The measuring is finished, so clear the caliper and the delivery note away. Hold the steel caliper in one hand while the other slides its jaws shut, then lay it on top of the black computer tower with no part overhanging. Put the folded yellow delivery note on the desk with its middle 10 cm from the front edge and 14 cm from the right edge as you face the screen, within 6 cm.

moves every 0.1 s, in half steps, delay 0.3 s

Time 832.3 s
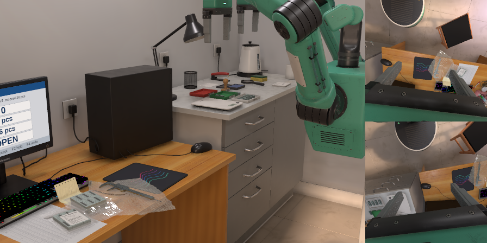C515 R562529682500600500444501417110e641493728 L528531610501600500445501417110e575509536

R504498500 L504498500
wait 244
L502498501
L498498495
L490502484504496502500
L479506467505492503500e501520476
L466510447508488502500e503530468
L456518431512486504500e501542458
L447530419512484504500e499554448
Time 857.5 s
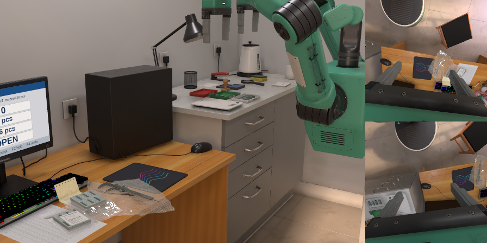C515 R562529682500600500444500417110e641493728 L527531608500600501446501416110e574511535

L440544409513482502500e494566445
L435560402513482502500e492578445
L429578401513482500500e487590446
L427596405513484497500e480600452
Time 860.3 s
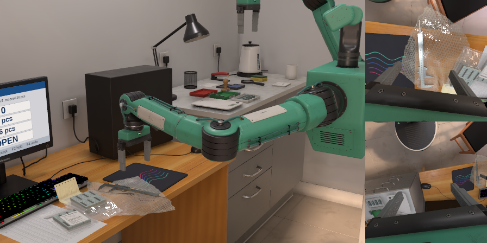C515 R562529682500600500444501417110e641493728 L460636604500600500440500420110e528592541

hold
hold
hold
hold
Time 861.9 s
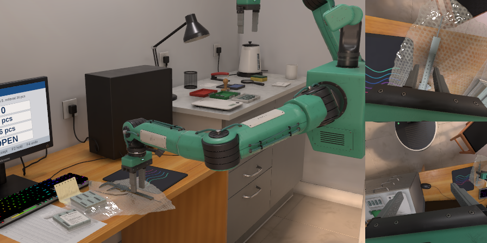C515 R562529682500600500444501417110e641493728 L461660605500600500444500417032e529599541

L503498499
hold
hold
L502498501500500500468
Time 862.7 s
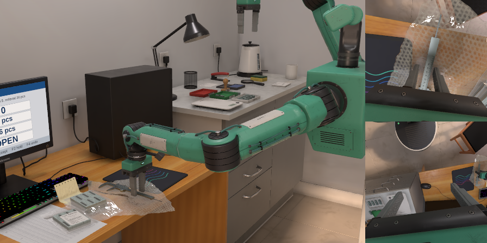C515 R562529682500600500444501417110e641493728 L461663605500600500444500417026e529600542

L502488501
L503472499
L503462499
L504462502e498486499
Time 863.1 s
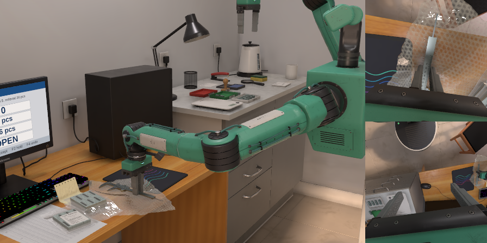C515 R562529682500600500444501417110e641493728 L461663605500600500444500417015e529600542

L504472502
L502484501
hold
hold
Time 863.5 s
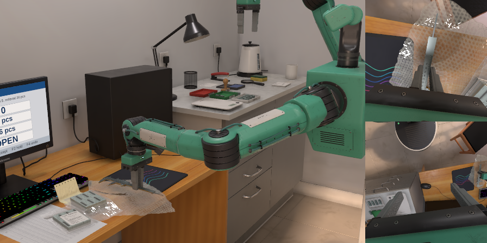C515 R562529682501600500444501417110e641493728 L461657605500600500444500417015e529598541

hold
hold
hold
L503476499502506501500
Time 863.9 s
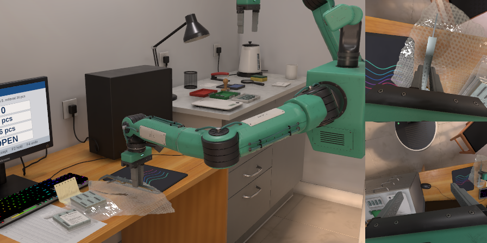C515 R562529682501600500444501417110e641493728 L461656605500600500444500417015e529597541

R503500499500500500460 L506452501502514501500
R494502495496506500460 L514428507499522502500
R483506489490512497460 L524412514499528502500
R469514482485520495476 L534408522500532500500
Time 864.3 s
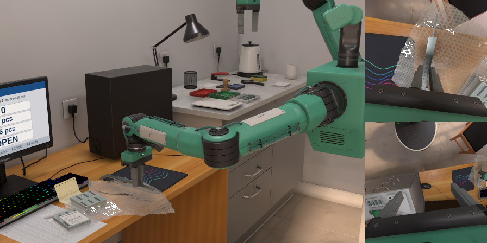C515 R562529682501600500444501417110e641493728 L461654605500600500442500418015e529597541

R457518474481526493500 L544410524500532500500
R452518471481530493500 L549410527500532500500
R453518469479530492500e451524482 L551408528500532500500
R454516470479530494500 L550410530500532500500e489476512
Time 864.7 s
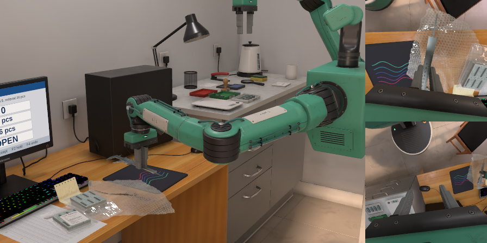C515 R558530679502600494437497423060e637495728 L466637608500600500427500432015e528593540

R454516472479530494500 L548410529500532500500
R452518471479528492500 L548410529500532500500e487470516
R449518472479528492500 L548412529500532500500e488456514
R450516470479530494500 L550410530500534500500
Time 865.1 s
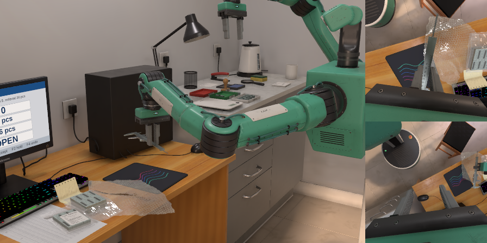C515 R547535673505597478421491440060e627500725 L476618614500600500413500451015e527588541

R452516471479530494500 L551410528502534501500e494438517
R451516473479530492500 L551412528500532500500e499422511
R449516472479530492500 L549408527500530500500e499426515
R448516469479530494500 L548410529500532500500e498434521
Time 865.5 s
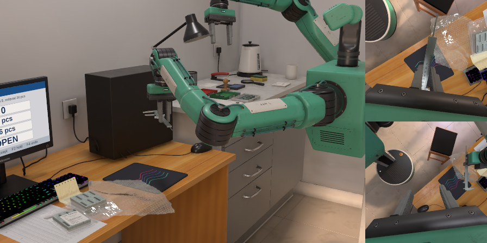C515 R535539666504592462409488461060e618505723 L486599620500600500403500475015e525580545

R449516472479530494500 L548412529501532498500e503430521
R452516471479530494500 L548414529503530499500e508426520
R456516471480530495500 L546418525502528501500e511428519
R465518471483526494500 L536436518500522500500e510444516
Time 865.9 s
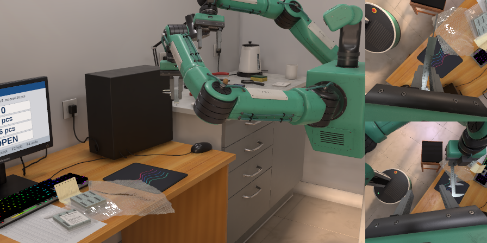C515 R523543660499585448402490484060e610512721 L496580627500600500400500500015e525564548

R475518474485522495500 L525458513500514500500e507464513
R480518477487520495500 L513480506500508500500e504484506
R488518476487518495500
R493516479488516496500 L502496501
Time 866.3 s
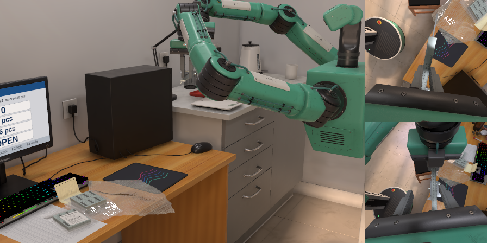C515 R513547653491577437400494507060e605517720 L505563632500600500402500520015e527549551

R497510483492512498500
R502504492496506500500
R505500498497502501500
hold
